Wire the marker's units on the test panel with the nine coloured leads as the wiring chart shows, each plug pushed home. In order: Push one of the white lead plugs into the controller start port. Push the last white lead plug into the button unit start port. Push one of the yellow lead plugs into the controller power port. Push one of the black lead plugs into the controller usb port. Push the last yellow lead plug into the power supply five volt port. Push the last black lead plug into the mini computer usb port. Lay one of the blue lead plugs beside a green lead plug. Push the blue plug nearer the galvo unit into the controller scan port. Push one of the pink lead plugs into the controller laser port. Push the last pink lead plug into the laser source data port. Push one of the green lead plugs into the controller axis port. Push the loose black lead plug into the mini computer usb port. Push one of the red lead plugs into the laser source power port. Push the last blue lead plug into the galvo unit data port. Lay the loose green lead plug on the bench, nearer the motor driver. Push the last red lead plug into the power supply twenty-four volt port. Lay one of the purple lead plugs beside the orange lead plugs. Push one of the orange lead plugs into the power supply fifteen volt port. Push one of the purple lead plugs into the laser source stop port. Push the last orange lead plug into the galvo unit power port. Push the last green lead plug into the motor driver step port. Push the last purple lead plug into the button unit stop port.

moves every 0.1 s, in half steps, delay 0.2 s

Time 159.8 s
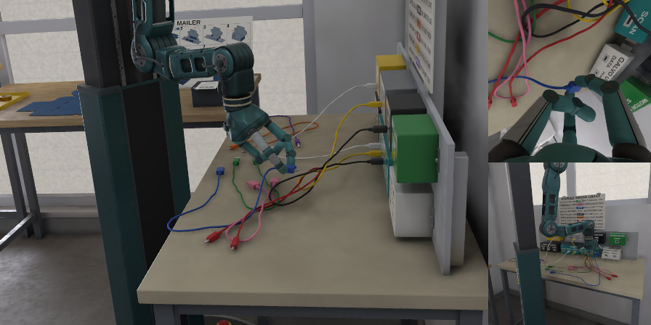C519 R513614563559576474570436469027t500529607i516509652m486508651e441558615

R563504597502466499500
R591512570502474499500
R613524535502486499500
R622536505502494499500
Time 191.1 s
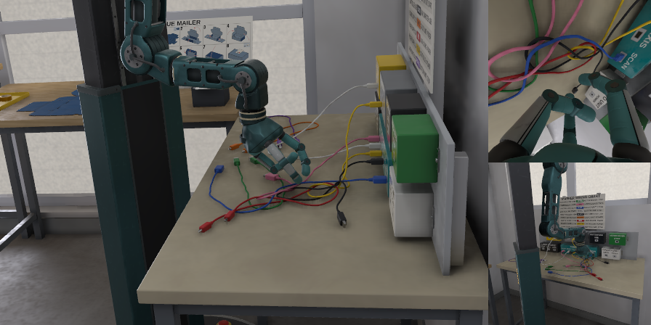C519 R520626575561576479572435474037t500530607i522513652m478513652e439558612

R496498521498436501500
R494496522500436500500
R492496523500436500500
R491496525500436500500
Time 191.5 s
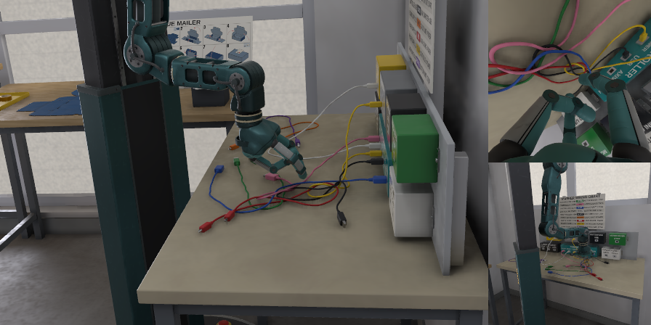C519 R519625580564576508576435510037t500529607i522513652m478513652e442558613

R492496527500436500500
R492494527500436500500
R492494527498436501500
R493494529498436501500
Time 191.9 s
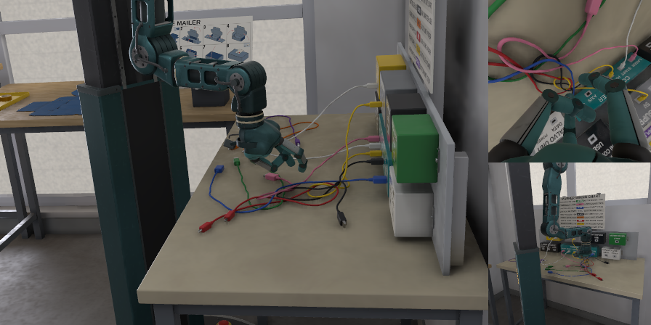C519 R517624586554576536563435543037t500529607i522513652m478513652e445559611

R494494531500434500500
R492494532500434500500
R492494532500436500500
R493496534500436500500
